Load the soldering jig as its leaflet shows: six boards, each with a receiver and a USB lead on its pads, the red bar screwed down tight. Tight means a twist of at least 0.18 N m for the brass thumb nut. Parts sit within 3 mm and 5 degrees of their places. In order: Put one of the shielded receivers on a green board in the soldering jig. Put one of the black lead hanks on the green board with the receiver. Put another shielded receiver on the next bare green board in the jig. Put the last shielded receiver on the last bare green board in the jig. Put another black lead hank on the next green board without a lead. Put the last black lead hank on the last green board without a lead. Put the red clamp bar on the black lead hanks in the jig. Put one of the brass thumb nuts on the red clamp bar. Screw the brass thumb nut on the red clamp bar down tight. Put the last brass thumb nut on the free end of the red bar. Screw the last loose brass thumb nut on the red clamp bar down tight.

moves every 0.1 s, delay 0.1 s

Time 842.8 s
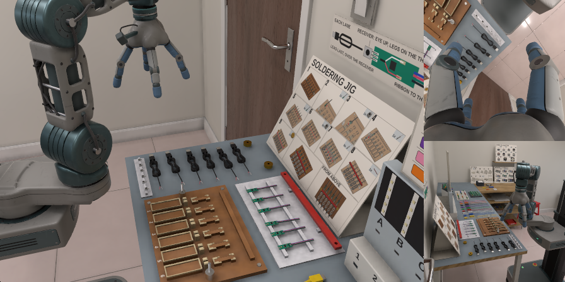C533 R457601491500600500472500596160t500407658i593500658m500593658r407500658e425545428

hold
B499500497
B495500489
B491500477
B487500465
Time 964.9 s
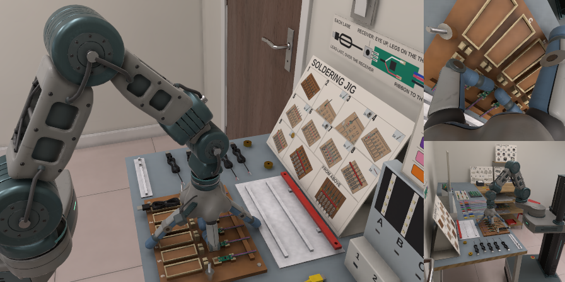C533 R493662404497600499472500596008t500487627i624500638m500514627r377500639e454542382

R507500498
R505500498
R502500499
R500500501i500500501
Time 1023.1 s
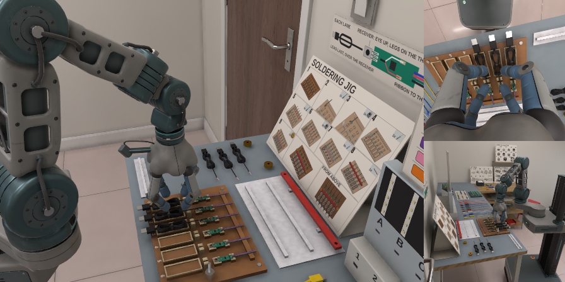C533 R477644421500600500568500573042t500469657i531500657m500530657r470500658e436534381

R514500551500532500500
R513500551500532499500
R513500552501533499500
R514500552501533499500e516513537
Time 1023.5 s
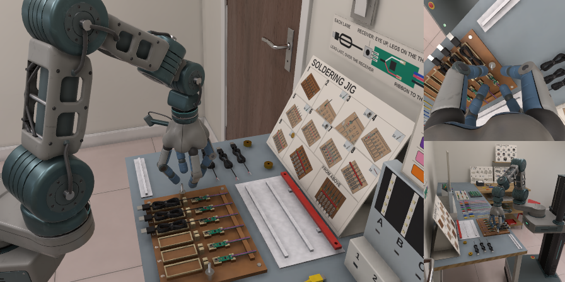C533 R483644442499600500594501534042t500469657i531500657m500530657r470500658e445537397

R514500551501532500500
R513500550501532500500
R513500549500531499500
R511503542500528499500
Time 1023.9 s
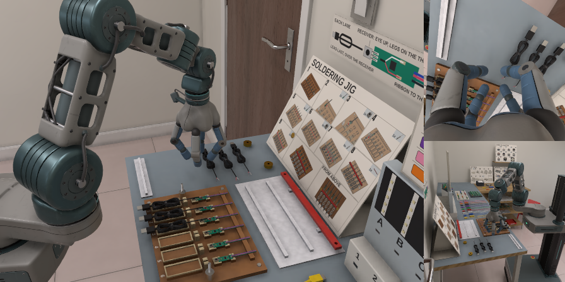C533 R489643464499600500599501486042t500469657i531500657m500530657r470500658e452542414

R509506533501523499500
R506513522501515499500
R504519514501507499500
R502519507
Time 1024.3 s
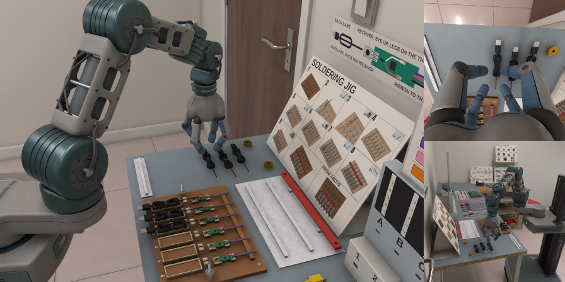C533 R493646479500600500589500454042t500469657i531500657m500530657r470500658e456548427

R501515502
R500508499500500500500
hold
hold
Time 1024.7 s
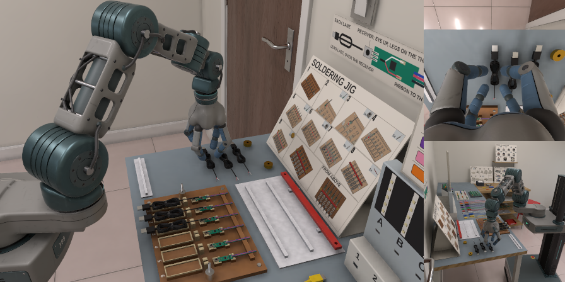C533 R494653481500600500588500452042t500469657i531500657m500530657r470500658e458551430

R500507499
R501513499
R501514499
R501510499
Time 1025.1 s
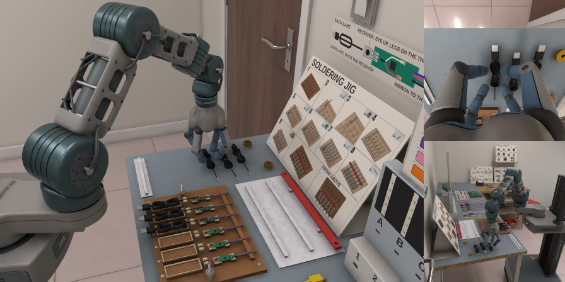C533 R494656481500600500588500452042t500469657i531500657m500530657r470500658e459552431

R500505500
hold
hold
hold
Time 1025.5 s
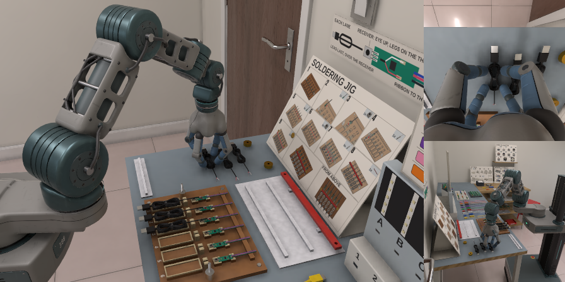C533 R494658481500600500588500452042t500469657i531500657m500530657r470500658e459553432

Rt500505500i495500500m500495500r505500500
hold
Rt500505500i495500500m500495500r506500500
Rt500505500i495500500m500498500r503500500
Rt500502499i496500498m500496498r504500498
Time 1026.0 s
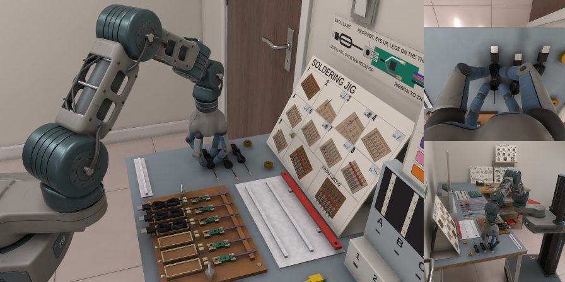C533 R494658481500600500588500452033t500475658i526500658m500527658r474500658e459553432

Rt500504498i492500497m500491497r509500496
Ri493500496
Rm500494498r506500498
Rt500504499i494500498m500494498r506500498
R500498500i494500498m500493497r507500497
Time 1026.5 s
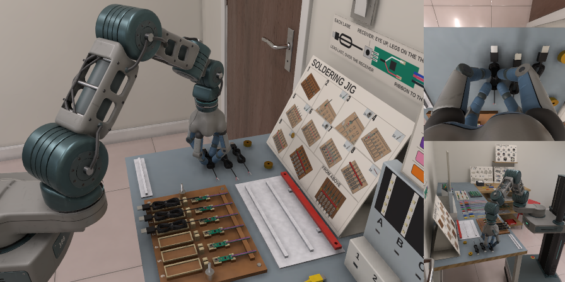C533 R494658481500600500588500452025t500477656i522500655m500522656r478500656e459553432

R500492500t500504498i493500497m500492496r509500496
R500482500t500505498i492500497m500491496r510500496
R500471499t500506497i491500496m500490495r511500495
R499468493500497500500i490500496m500489495r512500495
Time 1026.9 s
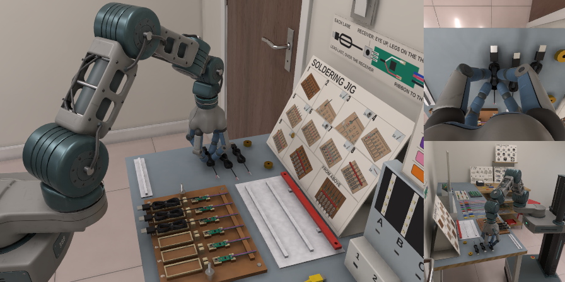C533 R494654481500600500588500452025t500478656i521500655m500521656r479500656e458551431

R497472484500492500500t500507497i489500495m500488494r512500494
R494482471500484500500
R491492459500476500500
R490498449500471501500
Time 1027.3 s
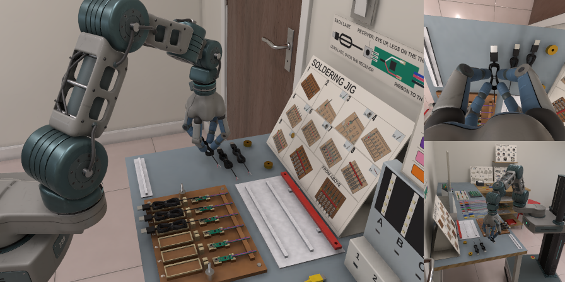C533 R493643474501600501593500463024t500478656i521500656m500521656r479500656e454545422

R489499443499469501500
R488499441499467500500
R488500440499467500500
R488500440499467501500
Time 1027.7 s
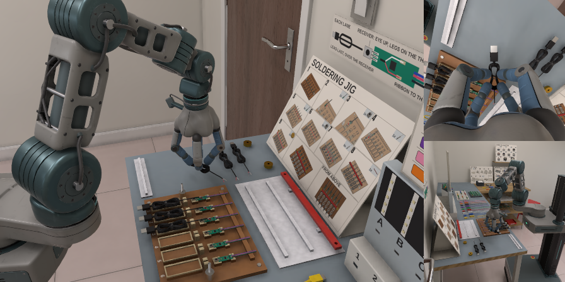C533 R488642451501600501600499508025t500478656i521500656m500522656r479500656e448538403

R488500440499466501500
R488500441500466501500
R488500441500467501500
R489500445499469500500
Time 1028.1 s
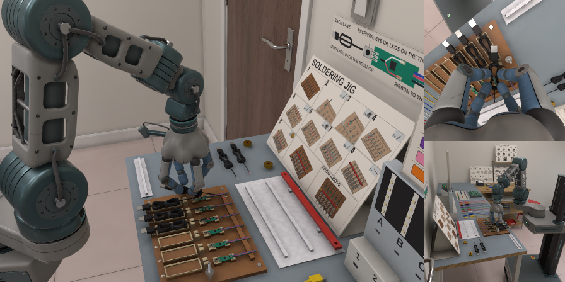C533 R482643425500600501584499555025t500478656i521500656m500522656r479500656e440535385

R490501452499472500500
R492505463499478501500
R495510474499485501500
R497514485499491500500
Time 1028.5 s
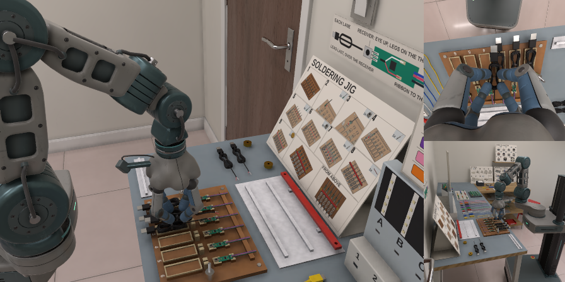C533 R478643404500600501555499584025t500478656i521500656m500522656r479500656e431533372

R499515493
R500511497
R500505499
hold
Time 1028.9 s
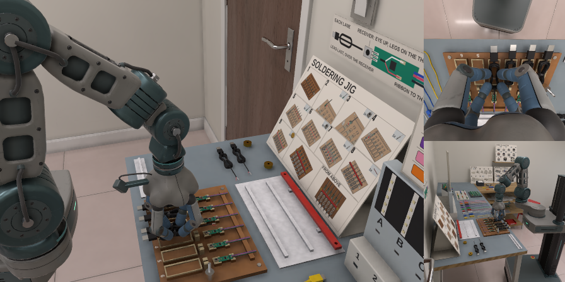C533 R477649400500600500548500588025t500478656i521500656m500521656r479500656e433534372

hold
hold
R500505501500501500500
R500509501
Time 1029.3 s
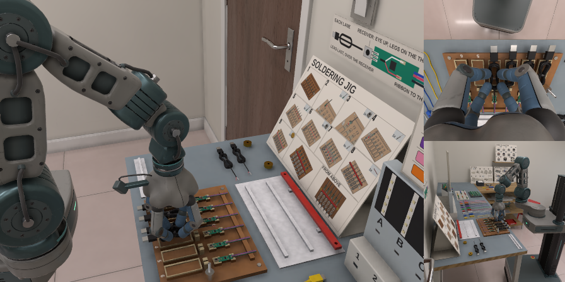C533 R477649400500600500548500588025t500478656i521500656m500521656r479500656e433534373

R500509500
R500506500
R500503500
hold
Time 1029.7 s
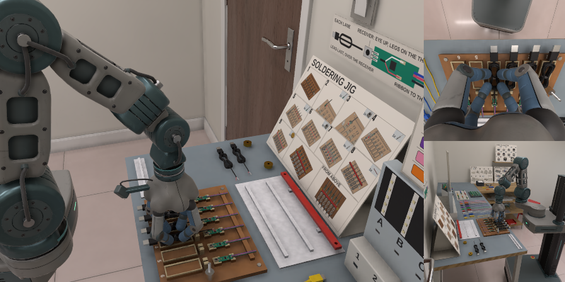C533 R477652400500600500549500587025t500478656i521500656m500521656r479500656e436534374

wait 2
Rt500506497i490500496m500490495r511500495
Rt500502499i496500498m500496498r505500498
Rt500497501i503500501m500502501r498500501
Rt500496501i505500501m500505501r495500501
Rt500495501i506500502m500506501r494500501
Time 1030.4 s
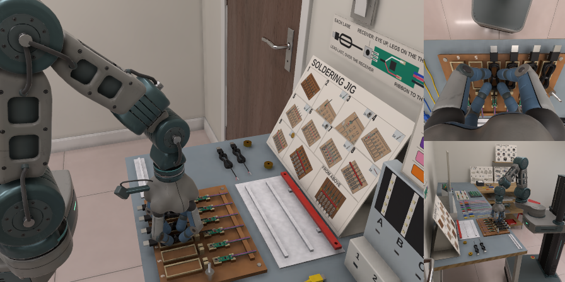C533 R477653400500600500549500587026t500477656i522500656m500522656r478500657e436534374

Rt500498501i504500501m500504501r496500501
R500498500
R500496500
R500494500
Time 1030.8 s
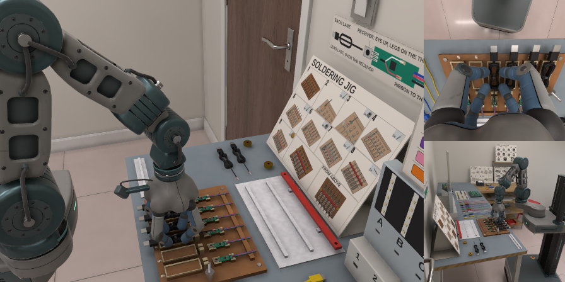C533 R477652400500600500549500587034t500474658i527500657m500527657r473500658e436534374

R500493500
R500495500
hold
R500499500
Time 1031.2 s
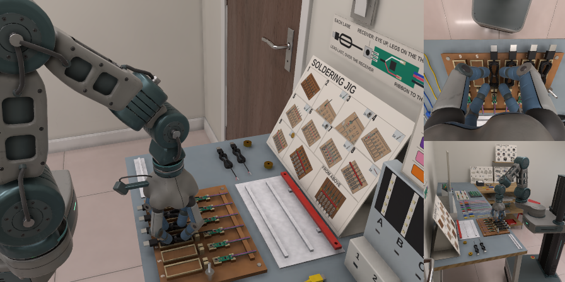C533 R477650400500600500549500587034t500474658i527500657m500527657r473500658e434534373

hold
R500500500
R501495501t500496500i504500500m500503500r496500500
R502486504
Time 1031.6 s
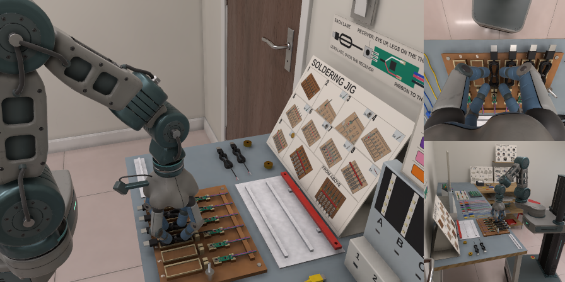C533 R477650400500600500549500587035t500474658i527500657m500527658r473500658e434534373

R504482513500505500500m500503500r497500500
R508487524500514500500
R514493537500523500500e516504517
R518497547500528500500
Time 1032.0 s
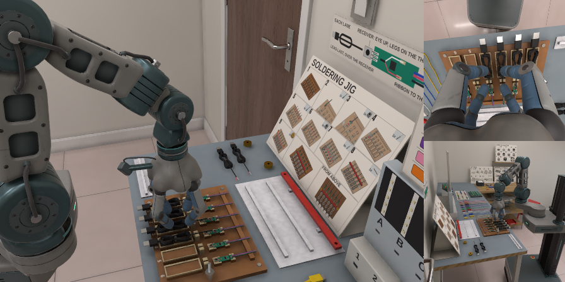C533 R480644408500600500561500580041t500470658i531500657m500530658r469500658e433533374

R519499553500531500500
R520501558500532500500
R520501558501532500500
R520500557501532499500
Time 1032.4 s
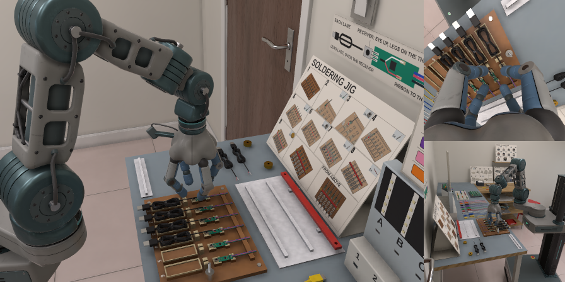C533 R488644431499600499589501545042t500470658i531500657m500530658r469500658e444536388

R521500557501532499500
R521500558500532499500
R521500557500532499500
R520500557501531499500
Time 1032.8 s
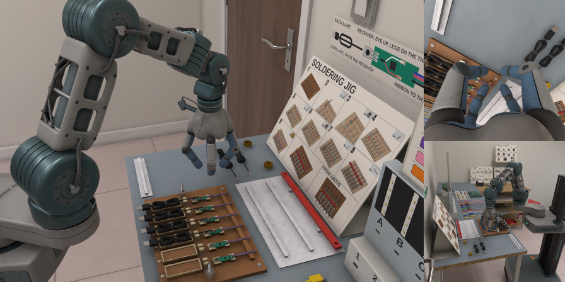C533 R497643455499600499600501498042t500470658i531500657m500530658r469500658e454542407

R518501552501529499500
R515503543501526499500
R512509532501520499500
R508516521501512499500
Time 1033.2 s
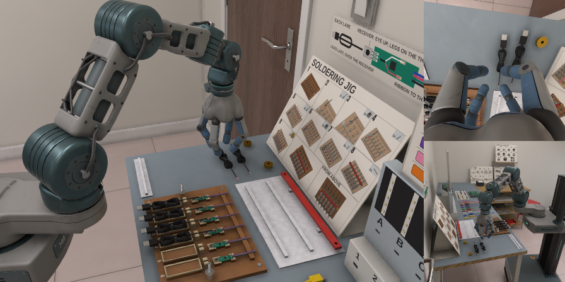C533 R505644476500600500591500459042t500470658i531500657m500530658r469500658e461549425

R505520512500505500500
R502518505
R501513500501500499500
hold
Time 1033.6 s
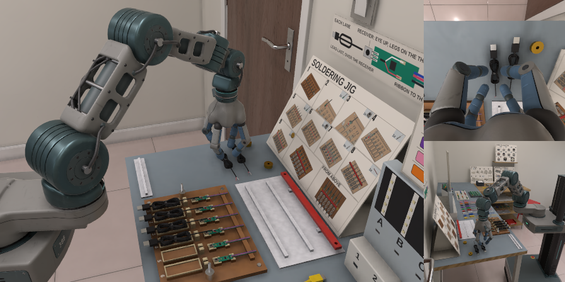C533 R507652481499600500588500452042t500470658i531500657m500530658r469500658e464555432

hold
R500500500
R500500500
R500502500500499500500
R501506501500496500500
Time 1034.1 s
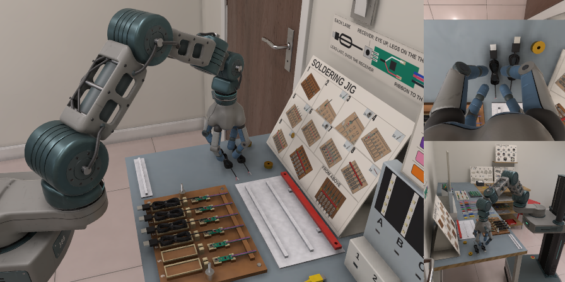C533 R507653480500600500588500452042t500470658i531500657m500530658r469500658e464555432

R501509501500495500500
R501510501500496500500
R501509500500497500500
R501507500
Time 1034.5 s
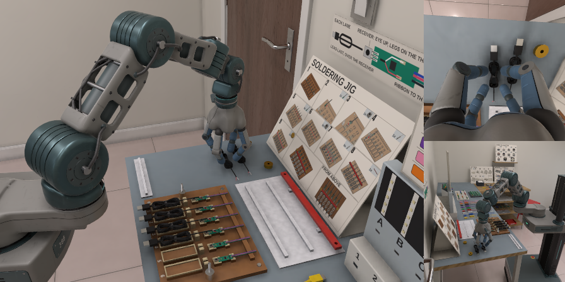C533 R507656481500600500590500457042t500470658i531500657m500530658r469500658e465556433

R500505500
hold
hold
hold
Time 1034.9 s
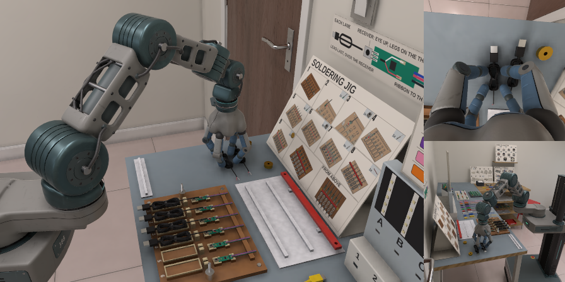C533 R507659481500600500591500458042t500470658i531500657m500530658r469500658e466557433

Rt500506500i495500500m500495500r506500500
hold
Rt500506500m500495500r506500500
Rt500502499i499500499m500499499r502500499
Rt500505498i493500498m500493497r507500497
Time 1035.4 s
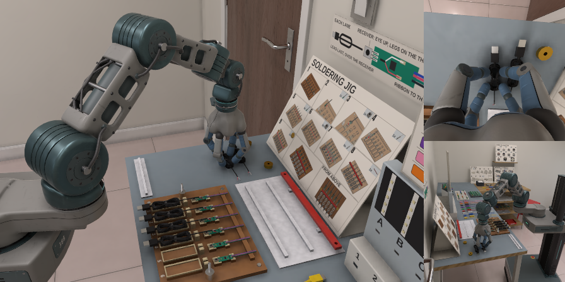C533 R507658481500600500591500458034t500474658i527500658m500527658r474500658e466557433

Rt500505497i492500497m500491496r508500496
Rt500505498i492500497r508500497
hold
Rt500503499i495500498m500495498r506500498
Rt500504499i494500498m500494498r507500498
Rt500504498i493500497m500492497r508500496
R500500500t500505498i492500497m500491497r509500496
R500496500t500506497i490500496m500490496r510500495
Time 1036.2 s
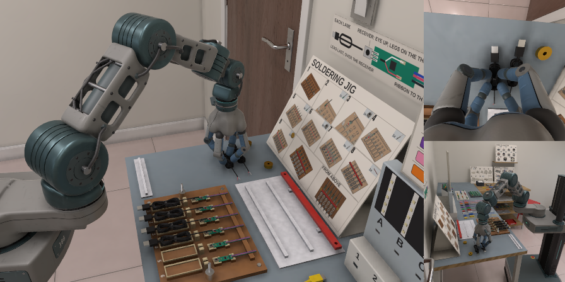C533 R507658481500600500591500458024t500479656i522500656m500522656r479500656e466557433

R500488500t500507497i489500495m500489495r512500495
R500477499
R499469497500499500500
R497469490500496500500e493488484
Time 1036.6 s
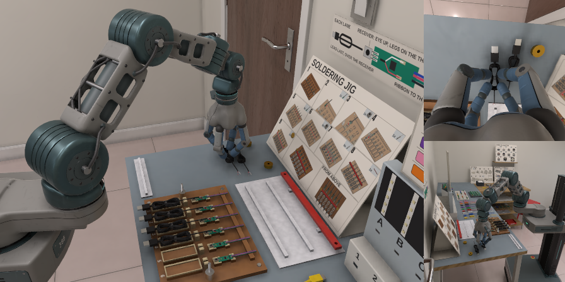C533 R507651481500600500591500458024t500479656i522500656m500522656r479500656e465555432

R494475480500491500500
R490485465500484501500
R486495454499478501500
R485499447499474500500
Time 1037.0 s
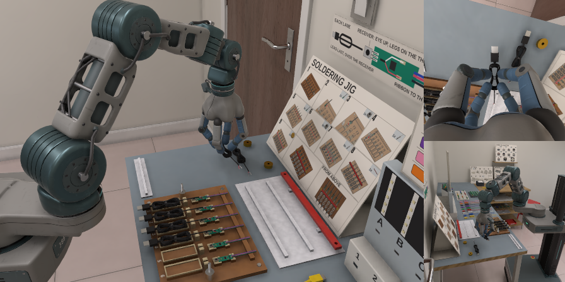C533 R504642470500600501597500475024t500479656i522500656m500522656r479500656e461548422

R484500444500473500500
R483499442500473501500
R483500442499473501500
R483500443499473501500
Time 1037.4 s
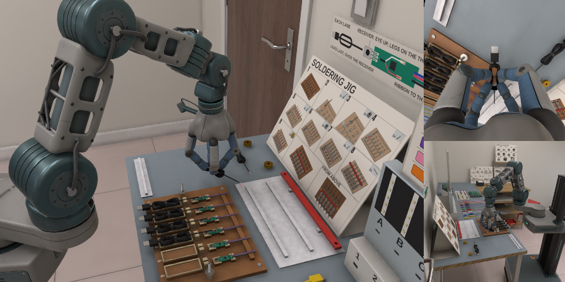C533 R497642446501600501599499515024t500479656i522500656m500522656r479500656e453541404

R483500443499473501500
R484499443499473501500
R484500443500473500500
R483500443500473500500
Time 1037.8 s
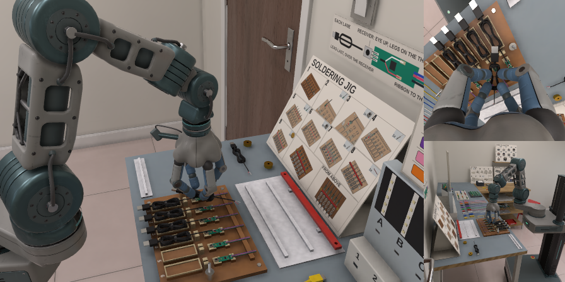C533 R489642421500600500585500553024t500479656i522500656m500522656r479500656e444536387

R483500444499473501500
R486500450499475501500
R488502457499478500500
R491508468499484500500
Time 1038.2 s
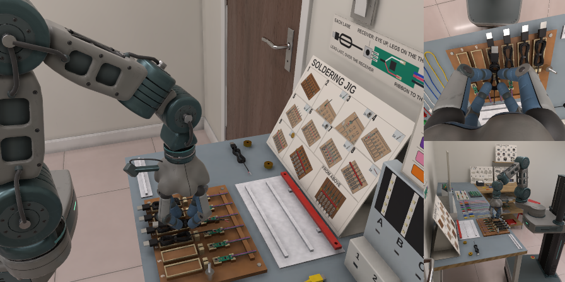C533 R482643399500600501559499580024t500479656i522500656m500522656r479500656e433533372

R494513479499490501500
R497515490
R498513496500499500500
R499508498
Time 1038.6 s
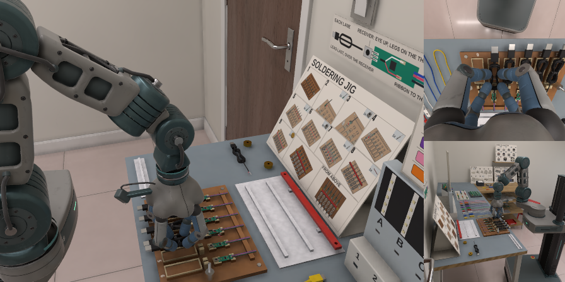C533 R480648391499600500548500587024t500479656i522500656m500522656r479500656e432534368

hold
hold
hold
R500505500
R500509500500499500500
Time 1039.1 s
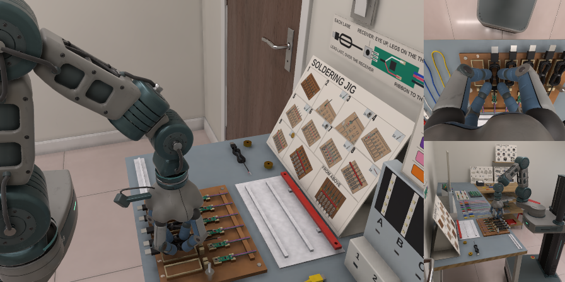C533 R479649391500600500548500587024t500479656i522500656m500522656r479500656e433534369

R500509500
R499507500
hold
R500501500
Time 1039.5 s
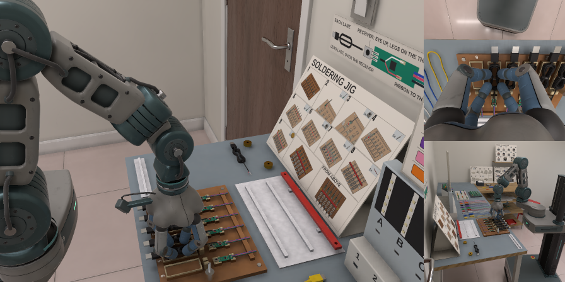C533 R479653391500600500548500588024t500479656i522500656m500522656r479500656e435535370

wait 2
Rt500506497i490500495m500490495r510500495
Rt500501499i496500498m500496498r504500498
Rt500496501i502500501m500502501r497500501
Rt500495502i504500502m500504502r495500502
Rt500495502i505500502m500505502r494500502
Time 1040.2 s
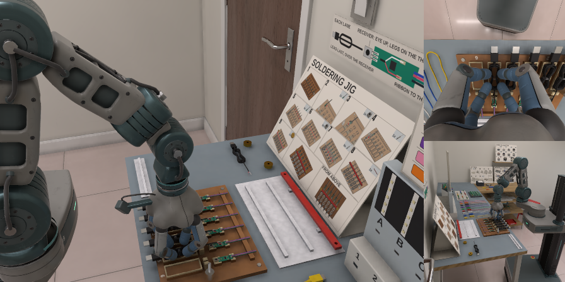C533 R479653391500600500548500588026t500477656i523500656m500522656r478500656e435535370

R500499500i503500501r496500501
R500498500t500499500m500502500
R500496500
R500494500
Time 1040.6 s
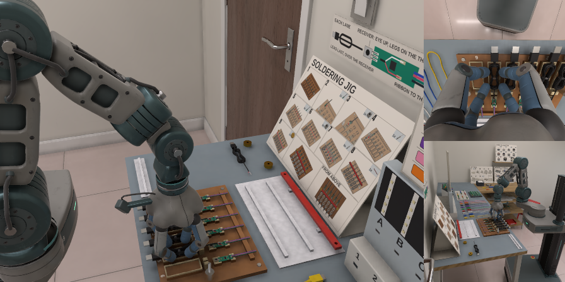C533 R479653391500600500548500588034t500474658i526500658m500527658r473500658e435534370

R500493500
R500495500
hold
hold
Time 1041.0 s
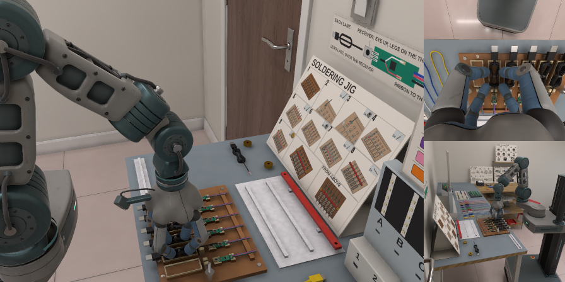C533 R479650391500600500548500588034t500474657i526500658m500527658r473500658e433534369

hold
R501490503t500496500i504500500m500504500r496500500
R503481508500502500500
R508483521500509500500m500503500
R513490534500517500500
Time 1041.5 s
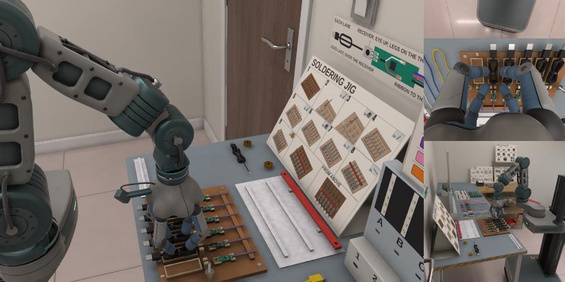C533 R480646392500600500549500587040t500471657i529500658m500529658r471500658e431533368

R518496547500523501500
R520498554500526500500e528507531
R521500558500527500500
R521500558500527500500
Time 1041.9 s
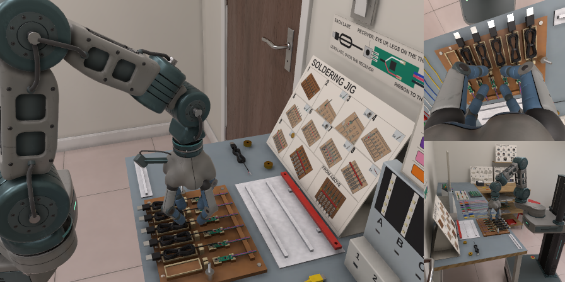C533 R486643407499600500570500572042t500470658i530500658m500530658r469500658e440535378

R521501559500527500500
R521501559500527499500
R521500558501527499500
R522500558501527499500
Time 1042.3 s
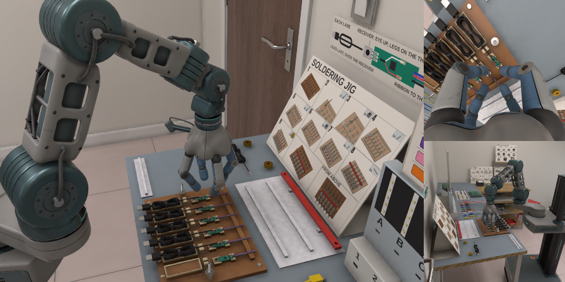C533 R496644435499600499594501534042t500470658i530500658m500530658r469500658e451539396

R522500558500527499500
R521500559500527499500
R521500558501527499500
R521500557501526499500
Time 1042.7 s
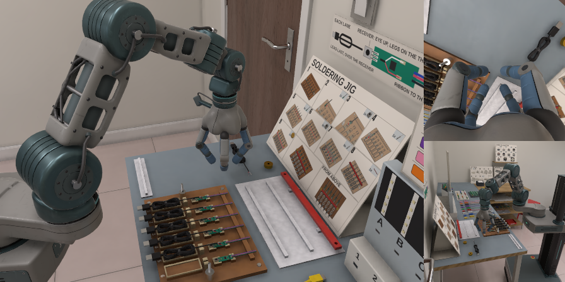C533 R506644460499600499600501494042t500470658i530500658m500530658r469500658e461546415

R519501551501524499500
R516504544500521499500e512526535
R512512531500515499500
R508520519501509499500
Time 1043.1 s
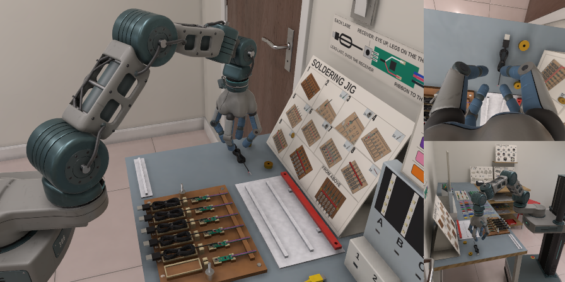C533 R513644480499600500593501462042t500470658i530500658m500530658r469500658e467557433

R504520509
R501516502
R500509499
hold
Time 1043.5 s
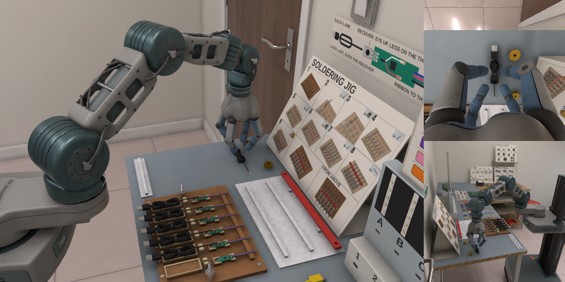C533 R516652488500600500588500452042t500470658i530500658m500530658r469500658e470563438

R500500500
hold
R500501500
R501507499
R501512499
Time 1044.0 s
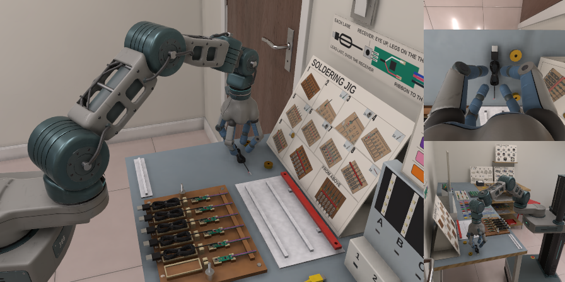C533 R516653488500600500588500452042t500470658i530500658m500530658r469500658e470563438

R501513499
R500510499
R500505500
hold
